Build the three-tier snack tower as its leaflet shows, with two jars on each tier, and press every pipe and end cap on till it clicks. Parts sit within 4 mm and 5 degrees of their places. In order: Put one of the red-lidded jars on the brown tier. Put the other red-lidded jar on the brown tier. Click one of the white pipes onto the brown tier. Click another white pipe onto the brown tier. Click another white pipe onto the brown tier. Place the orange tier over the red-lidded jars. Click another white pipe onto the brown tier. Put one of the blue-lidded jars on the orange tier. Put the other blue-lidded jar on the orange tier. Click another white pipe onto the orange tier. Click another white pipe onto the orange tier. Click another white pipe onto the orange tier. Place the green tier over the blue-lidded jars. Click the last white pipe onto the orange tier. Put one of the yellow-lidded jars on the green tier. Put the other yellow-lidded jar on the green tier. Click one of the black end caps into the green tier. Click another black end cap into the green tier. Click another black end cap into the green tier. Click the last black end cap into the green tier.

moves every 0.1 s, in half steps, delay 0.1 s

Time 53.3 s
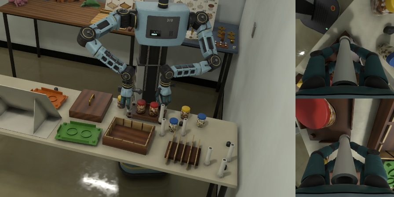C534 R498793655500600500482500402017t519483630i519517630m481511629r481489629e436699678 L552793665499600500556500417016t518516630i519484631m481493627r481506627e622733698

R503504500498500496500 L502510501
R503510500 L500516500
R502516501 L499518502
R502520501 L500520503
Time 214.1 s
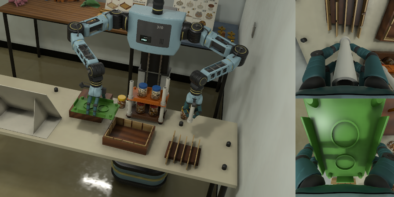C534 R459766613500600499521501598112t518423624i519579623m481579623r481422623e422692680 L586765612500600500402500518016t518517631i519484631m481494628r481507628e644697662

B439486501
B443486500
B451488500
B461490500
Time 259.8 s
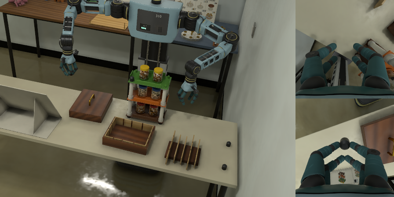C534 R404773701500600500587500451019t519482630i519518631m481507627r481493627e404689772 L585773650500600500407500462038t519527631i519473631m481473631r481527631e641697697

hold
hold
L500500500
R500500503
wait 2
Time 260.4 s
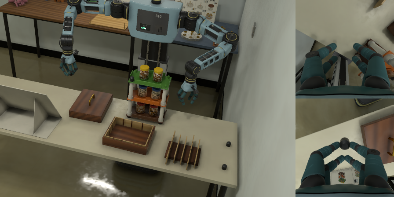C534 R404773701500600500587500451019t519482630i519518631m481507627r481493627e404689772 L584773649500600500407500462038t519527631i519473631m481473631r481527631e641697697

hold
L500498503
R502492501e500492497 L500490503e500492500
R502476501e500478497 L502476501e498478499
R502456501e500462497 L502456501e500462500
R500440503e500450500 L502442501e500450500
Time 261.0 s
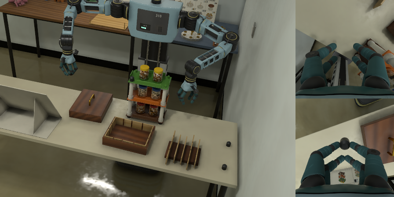C534 R404772701500600500587500451019t519482630i519518631m481507627r481493627e404688772 L584772649500600500407500462038t519527631i519473631m481473631r481527631e641696697

R500434503e500446500 L500436503e500444500
R500438503e500446500 L500438503e500444500
R502448501e500448497 L500448503e498448499
R502462501e499452492 L500462503e497454498
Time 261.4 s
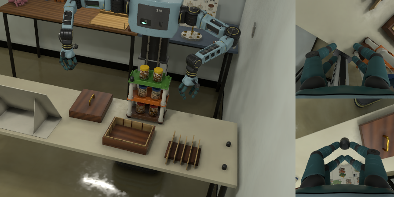C534 R404761701500600500587500451019t519482630i519518631m481507627r481493627e404677772 L584761649500600500407500462038t519527631i519473631m481473631r481527631e641685697

hold
L502492501
hold
hold
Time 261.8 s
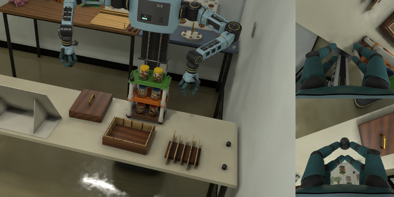C534 R404758701500600500587500451019t519482630i519518631m481507627r481493627e404673772 L584758650500600500407500462038t519527631i519473631m481473631r481527631e641681697

hold
B502502499
B509507493
B519514485
B529522478
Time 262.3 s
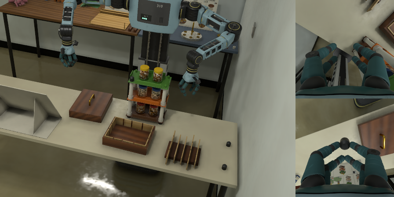C534 R404758701500600500587500450019t519482630i519518631m481507627r481493627e406674770 L584757647500600500407500463038t519527631i519473631m481473631r481527631e641681690

R506500492 B538529472
B546535466
B550538462
B552539461
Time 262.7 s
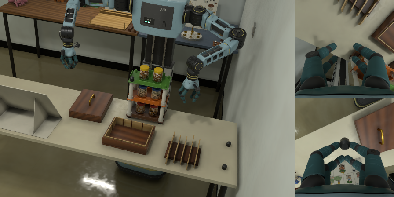C534 R407758694500600500583500444019t519482630i519518631m481507627r481493627e413674764 L583757627500600500405500470038t519527631i519473631m481473631r481527631e643681669

B552538461
B549536463
B543532467
B536527473
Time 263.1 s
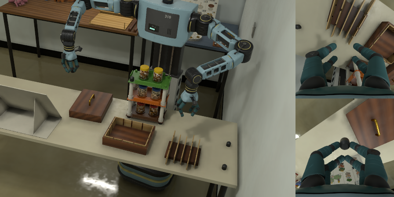C534 R410758683500600500576500435019t519482630i519518631m481507627r481493627e424673753 L577758597500600501402500481038t519527631i519473631m481473631r481527631e641681633

B527521480
B516513488
hold
hold
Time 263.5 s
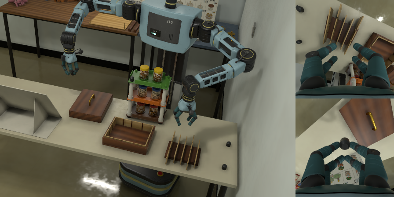C534 R412758677500600501572501430019t519482630i519518631m481507627r481493627e430673747 L573758581500600501401500487038t519527631i519473631m481473631r481527631e640681613

hold
hold
hold
hold
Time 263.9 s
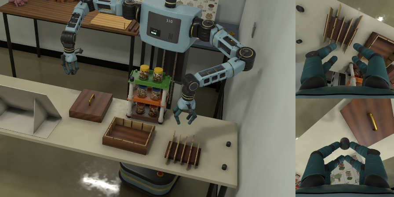C534 R411758679500600500572500430019t519482630i519518631m481507627r481493627e430673746 L572757582500600500401500488038t519527631i519473631m481473631r481527631e639681613

hold
hold
hold
hold
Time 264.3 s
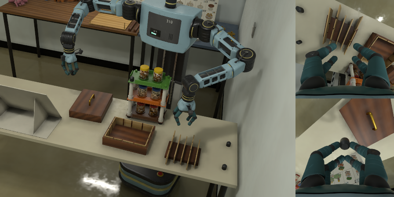C534 R411758678500600500572500430019t519482630i519518631m481507627r481493627e430673746 L572758581500600500401500487038t519527631i519473631m481473631r481527631e639681613

hold
hold
hold
L510496490500504500500
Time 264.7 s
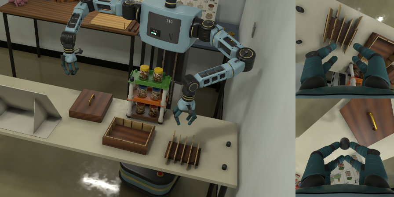C534 R411758678500600500572500430019t519482630i519518631m481507627r481493627e430673746 L572757582500600500401500487038t519527631i519473631m481473631r481527631e639681613

L519494477500508500500
L537496455500514500500
L551504438500518500500
L572512426500520500500
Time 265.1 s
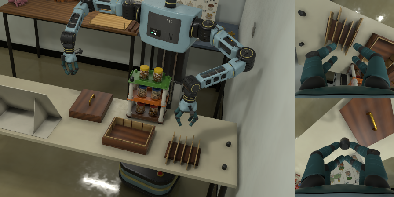C534 R411758678500600500572500430019t519482630i519518631m481507627r481493627e430673746 L575757578500600501400500491038t519527631i519473631m481473631r481527631e640681613

L586518423499522502500
L599522428497522500500
L607526438497522500500
L612532451498520499500
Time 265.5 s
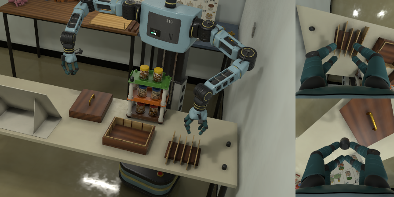C534 R411758678500600500572500430019t519482630i519518631m481507627r481493627e430673746 L587760566500600501400500503038t519527631i519473631m481473631r481527631e641681615

L616536464498520499500
L616544477498522499500
L617548487498522499500
L615556500498522499500
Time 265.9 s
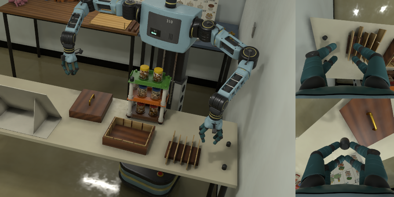C534 R411758678500600500572500430019t519482630i519518631m481507627r481493627e430673746 L606766559500600501401500515038t519527631i519473631m481473631r481527631e645681618

L608564510498520499500
L599574518498520499500
Rt500508498i500484494 L589584523498522499500
L572590523497522500500
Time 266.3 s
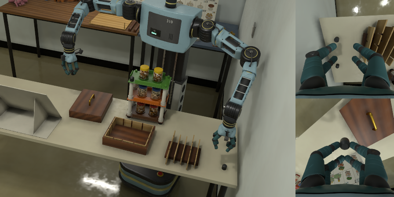C534 R411758678500600500572500430019t519482630i519518631m481507627r481493627e430673746 L624776559500600501404500527038t519527631i519473631m481473631r481527631e648682621

L552590519497522500500
L531576515498518499500
L518558510498514499500
L508534506500510500500
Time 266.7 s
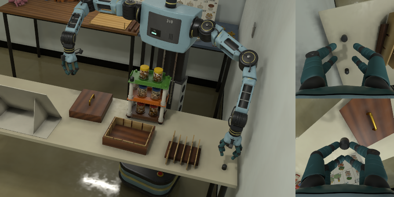C534 R411758678500600500572500430020t519482631i519517631m481507627r481493627e430673746 L634791562500600500408500539038t519527631i519473631m481473631r481527631e646687620

hold
hold
L500500503498500499500
hold
